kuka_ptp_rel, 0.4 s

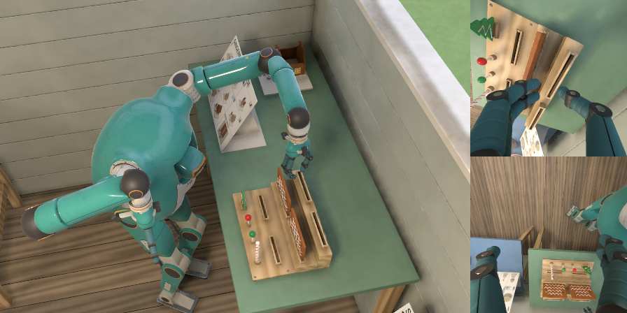R joints 81 134 -30 120 -42 111 82, 202 -398 1217, -1 -1 -100, -59 81 0, 126, tips 0 -84 140, 12 83 141, -12 83 141. L joints 113 53 -83 91 -74 80 111, 518 85 1042, 8 -12 -99, 64 76 -4, 27, tips 0 23 145, 12 -22 147, -12 -21 146. Torso joints 462. Base. Camera 694 -1009 2422, -23 60 -76, 95 32 -3

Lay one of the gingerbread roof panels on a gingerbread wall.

L: PTP_REL {A1 2.16, A2 -16.75, A3 1.61, A4 -18.26, A5 0.00, A6 1.97, A7 -10.97}
L: GRIP(27.3)
